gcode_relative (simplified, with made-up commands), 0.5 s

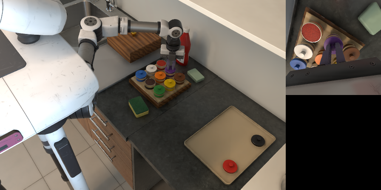R 778 79 85, 0 -1 -100, 70 -72 0, 13. Base. Camera 52 -574 951, 43 51 -75, 77 -63 1

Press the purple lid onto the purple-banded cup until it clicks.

G91 G1 X0.8 Y0.1 Z-15.5 A-0.2 B-0.1 C0.0 S0.1
